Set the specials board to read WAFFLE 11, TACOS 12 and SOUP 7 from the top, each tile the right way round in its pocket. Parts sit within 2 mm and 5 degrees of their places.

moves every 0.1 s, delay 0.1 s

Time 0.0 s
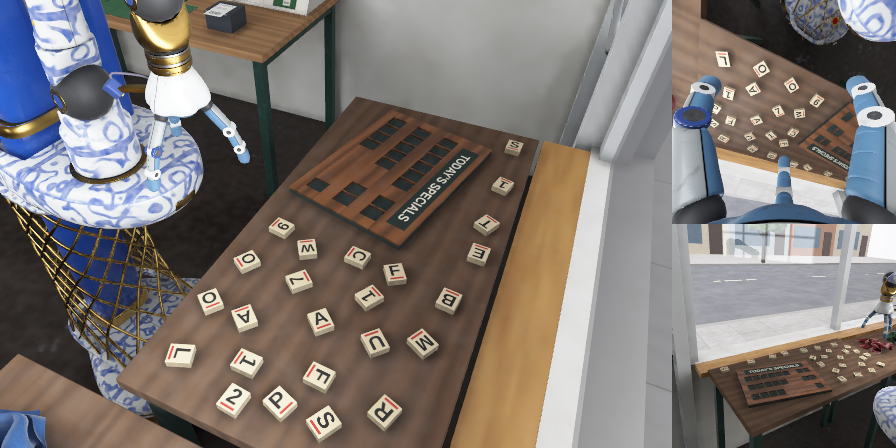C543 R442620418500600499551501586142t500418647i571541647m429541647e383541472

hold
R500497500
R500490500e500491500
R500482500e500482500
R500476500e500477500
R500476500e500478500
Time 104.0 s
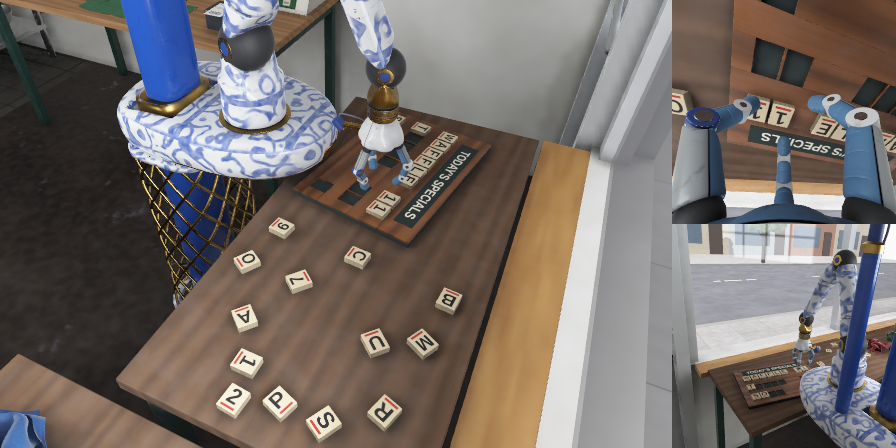C543 R520672469501600501575499566062t500461647i534519647m466520646e482538477

R464501447499505500500
R463502447499506500500
R461502447499506500500
R460502448499506501500
R459503449499505501500
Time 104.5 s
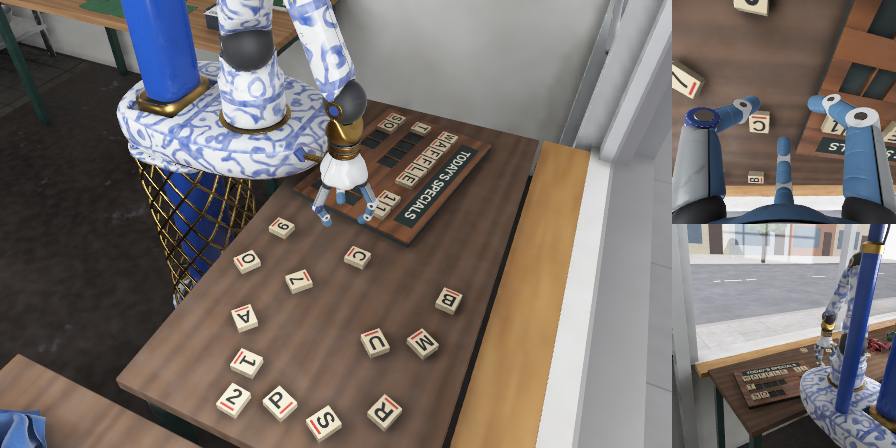C543 R501673441501600501581499558062t500461647i534519647m466520646e468540465

R459503450499505501500
R458504451499506500500
R457504452499506500500
R457504451499505500500
R456505452500505501500
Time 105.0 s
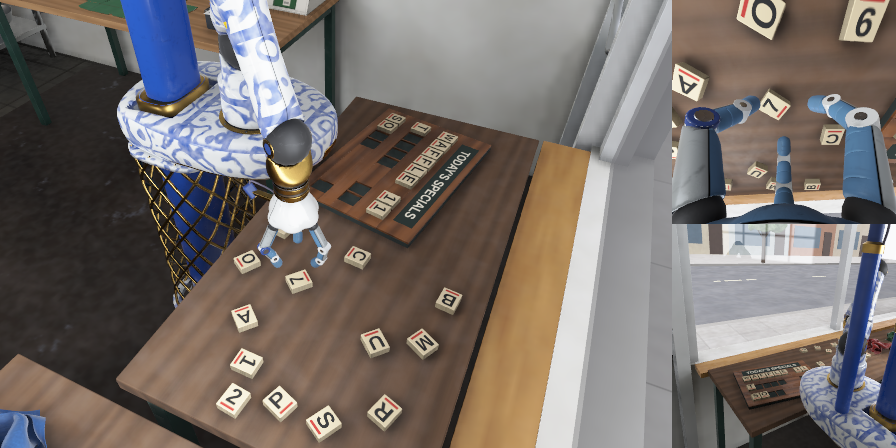C543 R478675415501600500587499550062t500461647i534519647m466520646e454545454

R460505457499505501500
R466504464499505500500
R475502473499504500500
R483502482
R491501490
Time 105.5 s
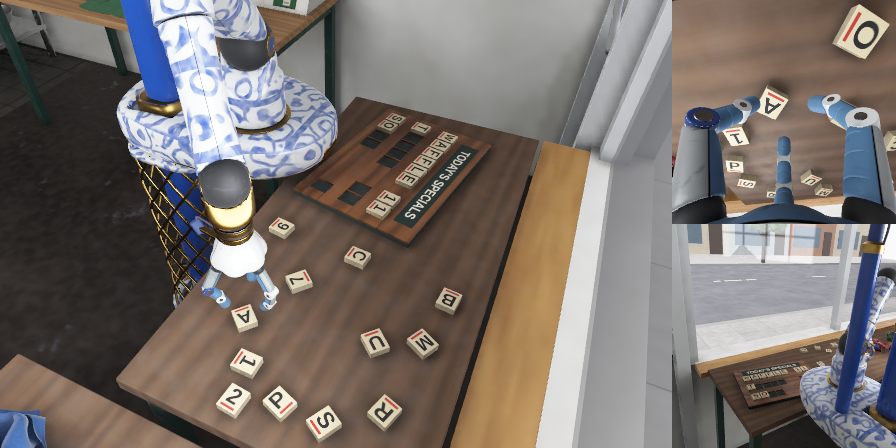C543 R459677394501600501591499542062t500461647i534519647m466520646e443554446

hold
hold
R501501500
R500509498
R499518496
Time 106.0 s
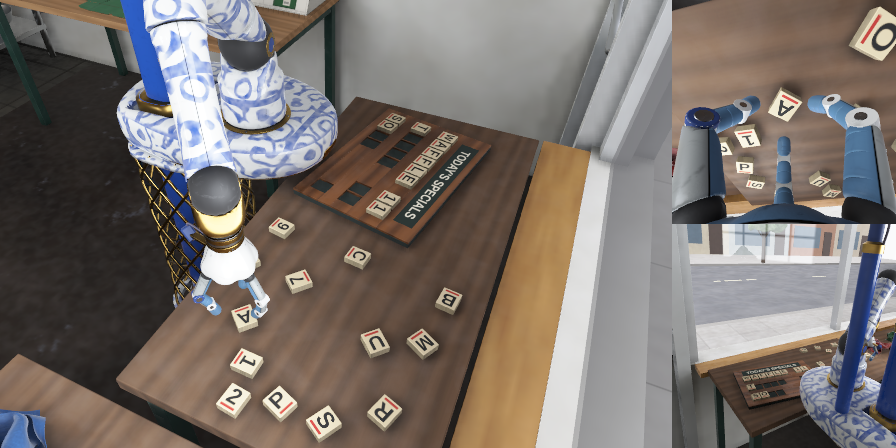C543 R456678392500600500591500542062t500461647i534519647m466520646e442555445

R499520496
R499517498t500503500i498499500m502499500
R500512500t500509500i493496500m507496500
R500508500t500512500i490494500m510494500
R500504500t500501500i498499500m502499500
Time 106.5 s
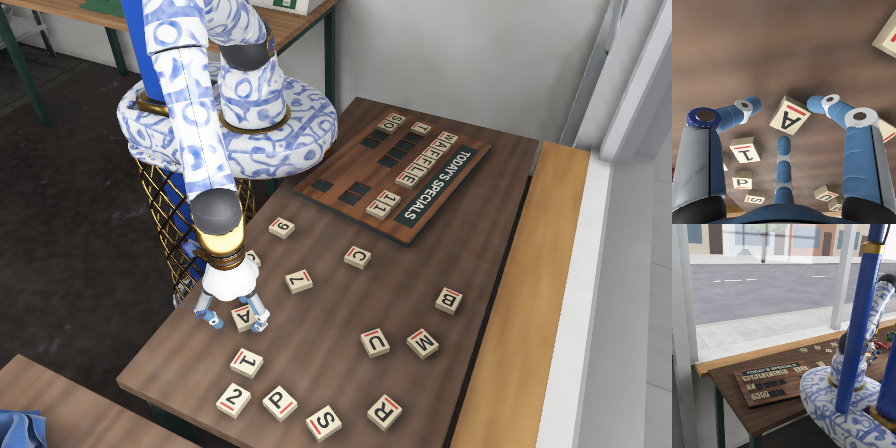C543 R456686390500600500591500542058t500464647i532518647m468519646e442560440

Rt500505498i493496498m506496498
Rt500504498i493496497m507496497
Rm507496498
hold
Ri494499499
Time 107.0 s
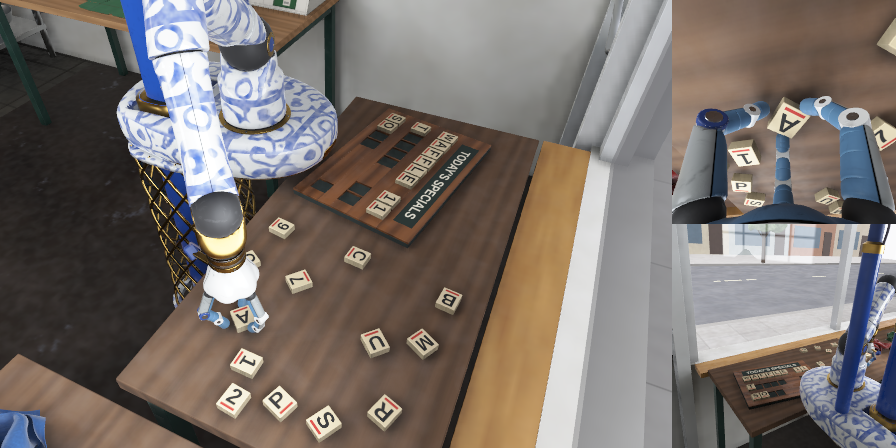C543 R456687390500600500591500542042t500474645i527513646m473513646e442561439

R500496501
R500490501
R503484503
R508479507500499501500
R517478517500498501500
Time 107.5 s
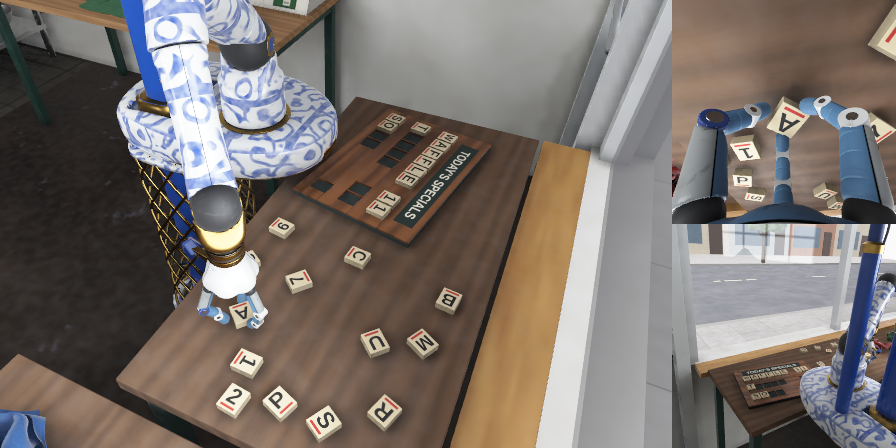C543 R456684391500600500591500542041t500474645i527513646m473513646e442559441

R526479526499497500500
R535483536499496500500
R541490543499495500500
R544495548499494500500
R545496549500494501500
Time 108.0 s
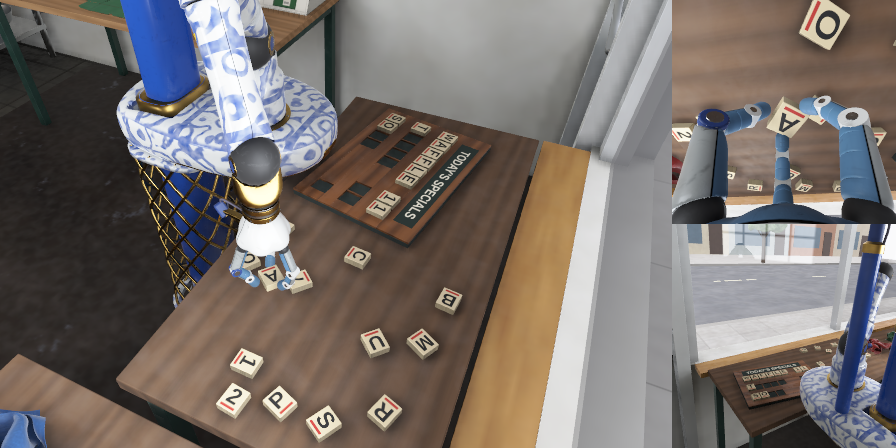C543 R471674406500600497588502547041t500474645i527513646m473513646e451547452

R544496550500494501500
R544497550499494500500
R542497551499495500500
R542498553500495500500
R541499554500494500500
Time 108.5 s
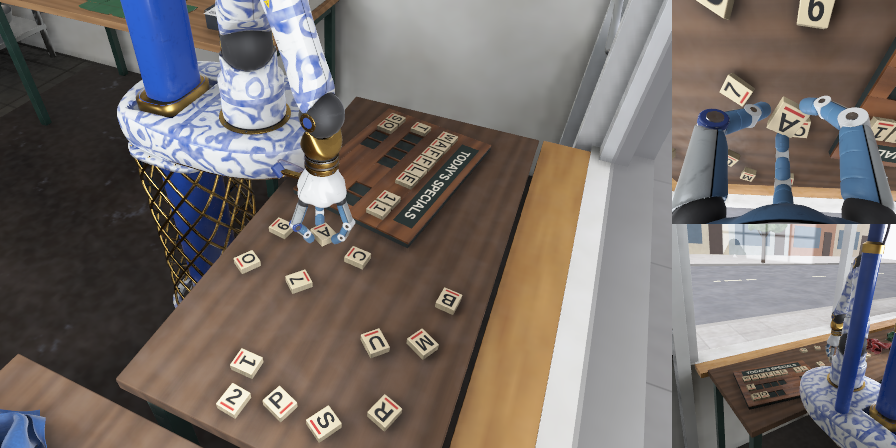C543 R494672432499600495583504556041t500474645i527513646m473513646e467540465

R539499554499494500500
R538499555499494500500
R536500556500494500500
R535501557500494500500
R534502558499495499500
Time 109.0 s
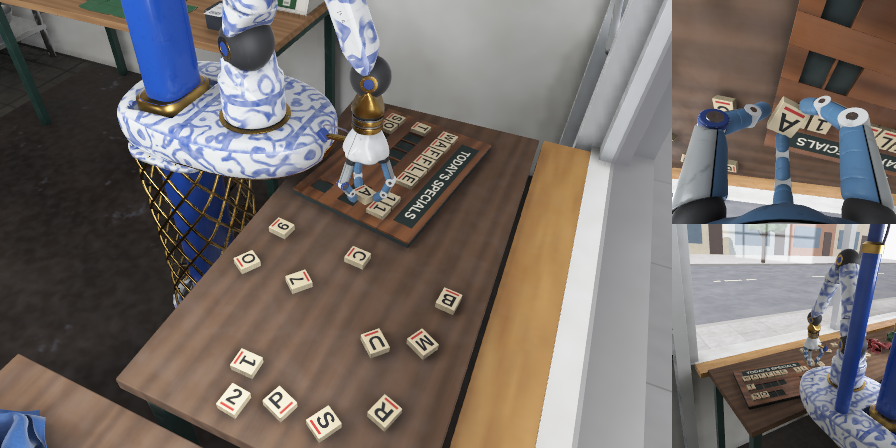C543 R515672461499600492576506564041t500474645i527513646m473513646e481537479

R533503559499495499500
R531503559500494500500
R530503559500494500500
R529503560499494500500e524509523
R528504561499494499500e524511524
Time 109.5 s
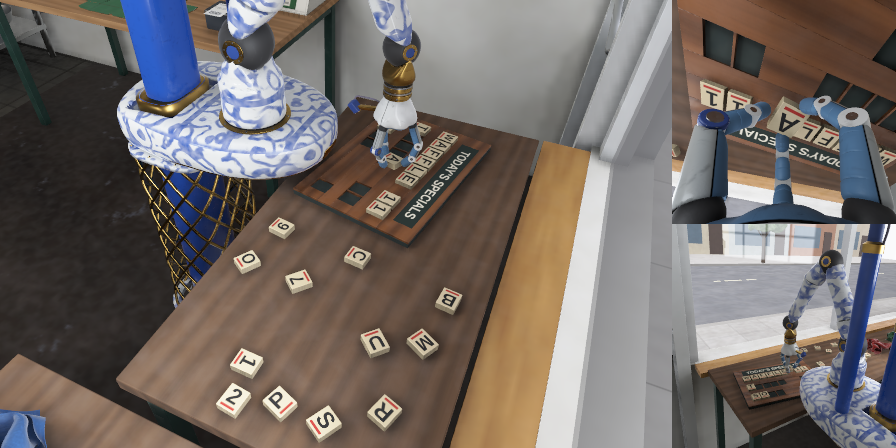C543 R532673492499600490569507572041t500474645i527513646m473513646e494539492

R527504561499495499500e523513525
R524504556500495499500e521513524
R520503548500495500500
R515502534500497500500
R510502523500498499500
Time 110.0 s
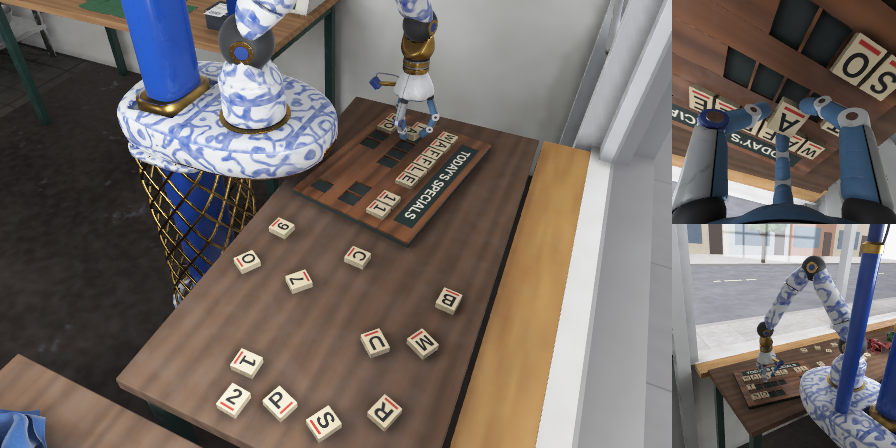C543 R545675522501599488562509578041t500474645i527513646m473513646e506546505

R505501513
hold
hold
hold
hold
